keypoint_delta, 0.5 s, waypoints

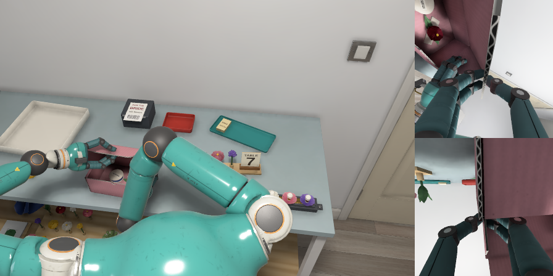R -220 956 791, 8 13 99, -100 3 8, 0, tips 0 -8 144, 12 7 147, -12 7 146. L -312 840 765, 74 40 54, 9 -85 51, 0, tips 0 8 145, 12 -6 145, -12 -7 146. Base. Camera 1068, 0 71 70, 100 0 0

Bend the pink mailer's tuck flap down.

R501499501501501499501501499t500514493i500487494m500489495 L498536494500492503500492505t500484492i500507497m500516493 B500500500
